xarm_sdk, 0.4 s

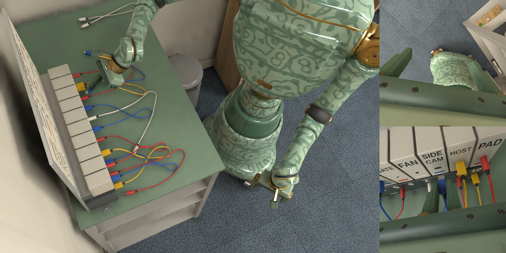R 491 -504 982, 58 -42 -70, -58 -81 1, 15. L 431 198 789, 0 0 -100, 0 -100 0, 110. Base. Camera 934 41 2041, -42 -16 -89, -50 87 8
right.set_servo_cartesian([491.5, -504.5, 982.0, 179.4, -45.5, -35.0])
right.set_gripper_position(115)
left.set_servo_cartesian([431.3, 197.6, 789.3, -179.9, 0.1, 0.0])
left.set_gripper_position(850)
base.move(0.0, 0.0, 0.0)

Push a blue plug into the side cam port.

right.set_servo_cartesian([503.4, -508.1, 975.4, 179.4, -45.9, -35.0])
right.set_gripper_position(0)
base.move(0.2, -0.1, 0.0)
